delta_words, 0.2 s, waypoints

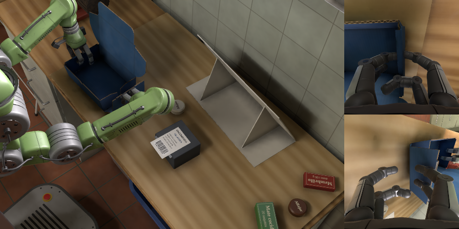R -142 1210 886, -39 79 47, -49 -61 62, 35, tips 19 -15 138, 18 36 145, -18 37 145, -18 9 110. L -364 1239 1152, 8 99 -6, -62 10 78, 4, tips 19 9 140, 18 -11 135, -18 -41 146, -18 -23 90. Base. Camera 1298, 0 82 58, 100 0 0

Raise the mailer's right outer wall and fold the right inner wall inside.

R left 10 down 1 away 15 tipaway 0 open 5t500500500i500504502m500504502r500512489 L left 1 down 9 near 1 tipnear 2 close 4t500486492i500514492m500500500r500504511 B500500500
